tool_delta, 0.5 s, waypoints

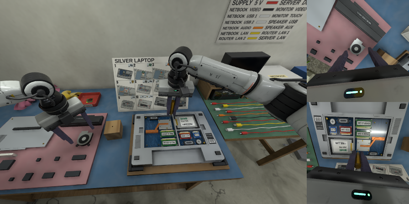R 85 410 343, 0 100 0, -100 0 6, 17. L -319 446 253, 0 100 0, 66 0 75, 82. Base. Head 0 45. Camera 1336, 0 71 71, 100 0 0

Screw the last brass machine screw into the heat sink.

R499502504500500636483 L500500500 B500500500
